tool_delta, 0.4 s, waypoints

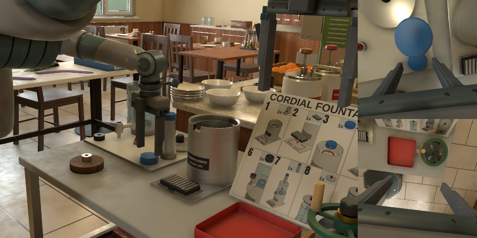R 202 132 630, 0 100 0, 72 0 -70, 128. L -76 432 1145, 0 100 0, 66 0 -75, 78. Base. Camera 1290, 1 28 96, 100 -3 0

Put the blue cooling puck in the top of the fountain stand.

R500500500 L500501526500500500500 B500500500
